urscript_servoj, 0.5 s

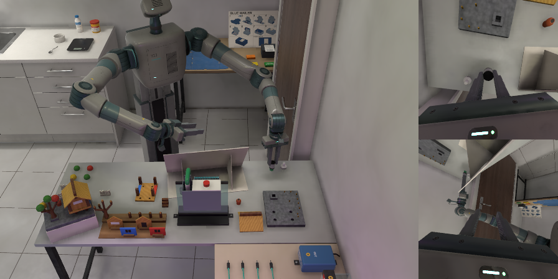R joints 103 42 -121 94 -3 47 81, 607 -60 372, -14 91 -40, -99 -15 1, 48. L joints 68 31 -75 59 -107 80 13, 757 299 102, 4 -4 -100, -23 -97 3, 28. Torso joints 809. Base. Camera 1911 -714 1491, -68 37 -63, 50 87 -2
servoj([1.7977, 0.7253, -2.1146, 1.6361, -0.0451, 0.8178, 1.4057]) # right
rq_move(160) # right
servoj([1.1934, 0.5405, -1.3059, 1.0316, -1.8594, 1.4022, 0.2340]) # left
rq_move(200) # left
set_torso([0.809])
set_base([0.000, 0.000, 0.0000])

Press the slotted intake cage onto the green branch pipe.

servoj([1.8011, 0.4964, -2.1076, 1.2023, -0.0909, 1.1935, 1.4319]) # right
servoj([1.1504, 0.7742, -1.1308, 1.5599, -1.7291, 1.3456, 0.6698]) # left
rq_move(255) # left
set_base([0.000, 0.000, -0.0001])
